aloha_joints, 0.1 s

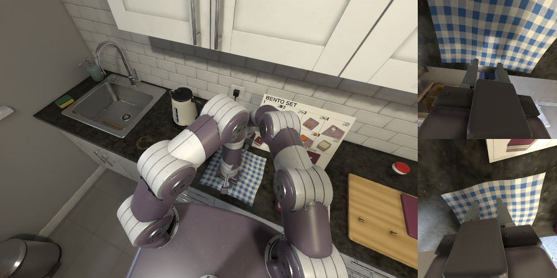R joints -19 60 15 65 0 40 30, 538 -28 66, 0 0 -100, -19 -98 0, 40. L joints -34 36 30 108 0 7 21, 325 13 59, 0 0 -100, -21 -98 0, 41. Torso joints 872. Base. Camera 15 18 828, 57 15 -81, 25 -97 0
[-0.588, 0.626, 0.515, 1.887, 0.008, 0.115, 0.367, 0.43, -0.326, 1.040, 0.264, 1.131, 0.000, 0.701, 0.521, 0.43, 0.872, 0.000, 0.000, 0.000]

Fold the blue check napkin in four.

[-0.574, 0.723, 0.550, 1.824, 0.007, 0.041, 0.355, 0.43, -0.331, 1.123, 0.271, 1.078, -0.001, 0.655, 0.536, 0.43, 0.872, 0.000, 0.000, 0.000]
